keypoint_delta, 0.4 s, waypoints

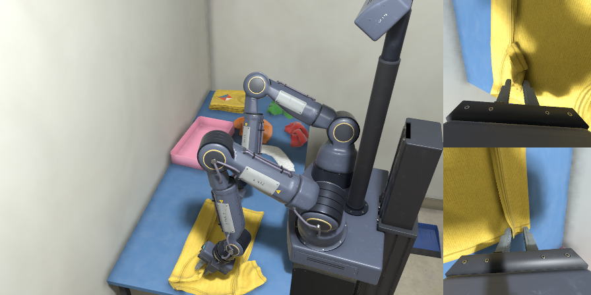R -52 1125 1133, -54 82 17, -78 -57 25, 26. L -99 1126 811, -53 83 17, 79 56 -25, 26. Base. Camera 1159, -2 60 80, 100 3 0

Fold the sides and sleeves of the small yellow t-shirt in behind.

R523436495544517488519521494 L514436498544516486520520492 B500500500
